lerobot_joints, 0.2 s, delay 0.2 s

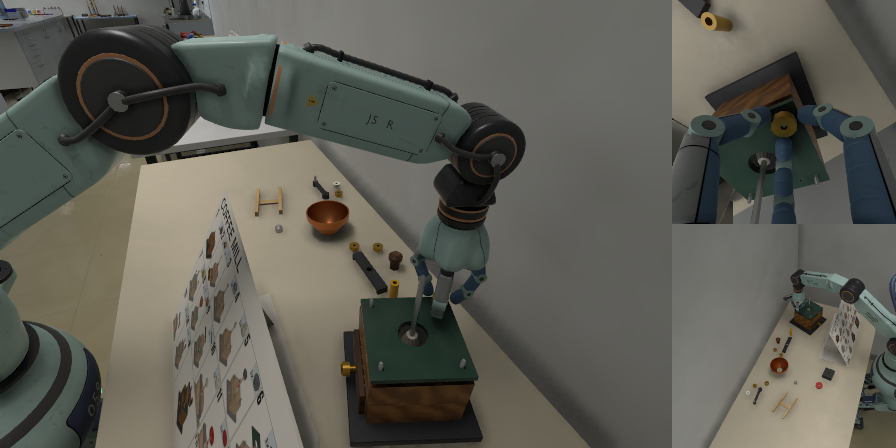R joints 16 43 55 3 72 58, 602 -174 904, 0 0 -100, 26 -96 0, 31, tips 0 -23 146, 21 12 147, -20 12 147. Torso joints 186. Base. Camera 316 -458 1303, 30 76 -57, 93 -37 -1
{"j1.pos": 16.1, "j2.pos": 42.9, "j3.pos": 54.6, "j4.pos": 3.2, "j5.pos": 72.3, "j6.pos": 58.0, "grip.pos": 22, "thumb_x.pos": 0.0, "thumb_y.pos": -23.2, "thumb_z.pos": 146.3, "index_x.pos": 20.8, "index_y.pos": 11.9, "index_z.pos": 146.8, "middle_x.pos": -20.5, "middle_y.pos": 11.6, "middle_z.pos": 146.6, "t1.pos": 185.5, "forward.pos": 0.0, "left.pos": 0.0, "turn_left.pos": 0.0}

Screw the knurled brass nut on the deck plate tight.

{"j1.pos": 16.3, "j2.pos": 43.0, "j3.pos": 54.5, "j4.pos": 3.2, "j5.pos": 72.4, "j6.pos": 6.4, "grip.pos": 22, "thumb_x.pos": 0.0, "thumb_y.pos": -23.6, "thumb_z.pos": 146.3, "index_x.pos": 21.1, "index_y.pos": 11.6, "index_z.pos": 146.8, "middle_x.pos": -20.7, "middle_y.pos": 11.5, "middle_z.pos": 146.6, "t1.pos": 185.5, "forward.pos": 0.1, "left.pos": 0.0, "turn_left.pos": 0.0}
